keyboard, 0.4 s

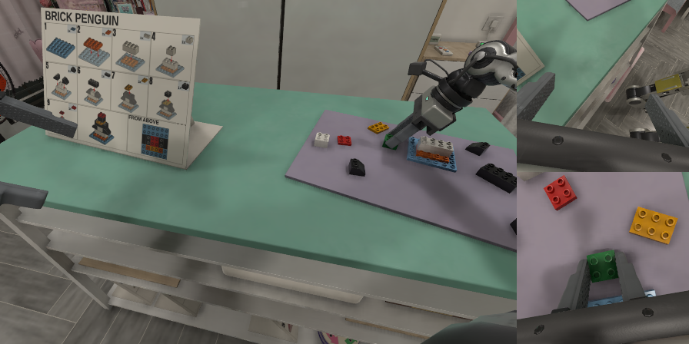R 323 324 484, -41 89 22, 47 0 88, 30. L -241 173 219, 75 62 24, 25 7 -97, 110. Base. Camera 354, 0 67 75, 100 0 0

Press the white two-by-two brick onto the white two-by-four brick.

R> f1 z15
